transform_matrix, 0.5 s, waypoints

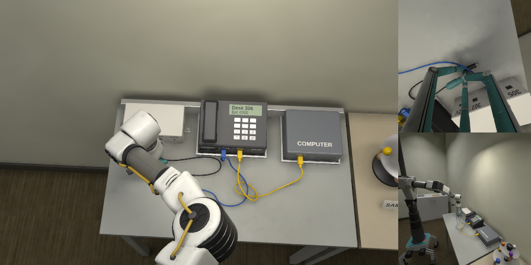R 624 -79 13, 0 0 -100, 69 72 0, 24, tips 0 -5 199, -33 -19 152, -10 7 201. Base. Camera 267 -347 1248, 38 12 -92, 29 -96 -1
matrix: -0.724 0.690 0.000 0.624 0.690 0.724 -0.002 -0.079 -0.001 -0.002 -1.000 0.013; gripper: 0.024; thumb: 0.000 -0.005 0.199; index: -0.033 -0.019 0.152; middle: -0.010 0.007 0.201
base: 0.000 0.000 0.000

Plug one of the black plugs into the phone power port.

matrix: -0.597 0.802 -0.002 0.634 0.802 0.597 0.000 -0.111 0.001 -0.002 -1.000 0.013; thumb: 0.000 -0.009 0.199; middle: -0.008 0.005 0.201
